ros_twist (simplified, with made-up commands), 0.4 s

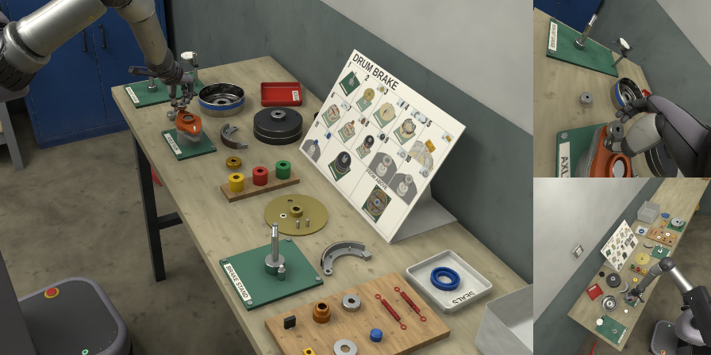R 490 -96 95, -1 1 -100, 87 48 0, 35, tips 13 15 104, 20 63 105, 5 63 105, -8 34 55. Base. Camera -157 -1414 898, 47 66 -59, 82 -58 0

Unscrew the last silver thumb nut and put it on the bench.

twist: {linear: {x: 0.003, y: -0.002, z: -0.001}, angular: {x: 0.00, y: 0.00, z: -2.06}}
gripper: {position: 0.035}
thumb: {thumb_x: 0.000, thumb_y: 0.000, thumb_z: 0.000}
index: {index_x: 0.000, index_y: 0.000, index_z: 0.000}
middle: {middle_x: 0.000, middle_y: 0.000, middle_z: 0.000}
ring: {ring_x: 0.000, ring_y: 0.000, ring_z: 0.000}
cmd_vel: {linear: {x: 0.000, y: 0.000}, angular: {z: 0.000}}
